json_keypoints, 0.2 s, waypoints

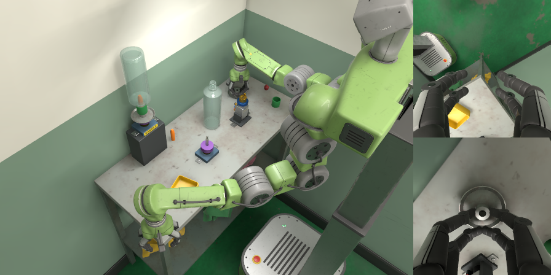R 622 -239 25, 0 0 -100, -67 -75 0, 19, tips 18 -17 146, 18 19 146, -18 6 142, -18 -6 142. L 297 571 131, 0 0 -100, 56 83 0, 53, tips 18 35 146, 18 -34 146, -18 -34 146, -18 34 146. Base. Camera -117 832 1178, 43 -49 -76, -75 -67 1
{"right": {"points": [621.8, -238.7, 144.9, 634.9, -224.1, 24.9, 608.7, -253.4, 24.9], "thumb": [18.0, -16.8, 146.2], "index": [18.4, 18.6, 146.1], "middle": [-18.4, 5.7, 142.3], "ring": [-18.4, -6.3, 142.3]}, "left": {"points": [297.5, 571.3, 250.8, 317.9, 601.4, 130.8, 277.0, 541.0, 130.9], "thumb": [18.3, 34.6, 146.1], "index": [18.4, -34.4, 146.2], "middle": [-18.4, -34.1, 146.4], "ring": [-18.4, 34.5, 146.4]}, "base": [0.0, 0.0, 0.000]}

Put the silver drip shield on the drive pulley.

{"right": {"points": [621.6, -239.5, 152.2, 629.4, -230.3, 32.1, 613.1, -248.5, 32.2], "thumb": [19.0, -0.8, 139.2], "index": [18.4, -5.4, 136.1], "middle": [-18.4, -4.3, 137.3], "ring": [-18.4, 3.7, 137.3]}, "left": {"points": [297.7, 571.1, 250.8, 318.2, 601.6, 130.8, 276.9, 540.6, 130.9], "thumb": [18.4, 35.0, 146.1], "index": [18.4, -34.3, 146.2], "middle": [-18.4, -34.5, 146.4], "ring": [-18.4, 34.3, 146.4]}, "base": [-0.1, -0.1, 0.000]}
